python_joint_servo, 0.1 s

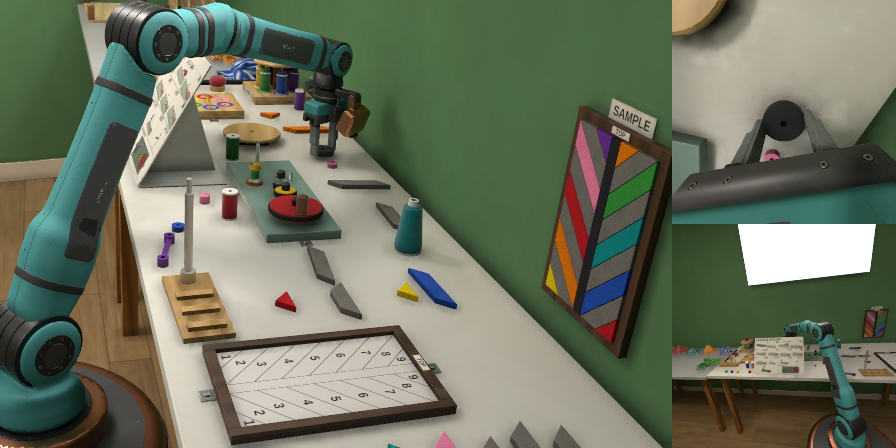R joints -13 22 83 0 74 93, 849 188 22, 0 0 -100, 98 19 0, 52. Base. Camera -342 -1340 690, 58 71 -41, 79 -60 8
arm.servo_j([-0.235, 0.387, 1.454, -0.001, 1.298, 1.617])
arm.gripper.move(0.052)
base.move(0.000, 0.000, 0.000)

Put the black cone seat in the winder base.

arm.servo_j([-0.244, 0.355, 1.424, -0.001, 1.359, 1.626])
arm.gripper.move(0.042)
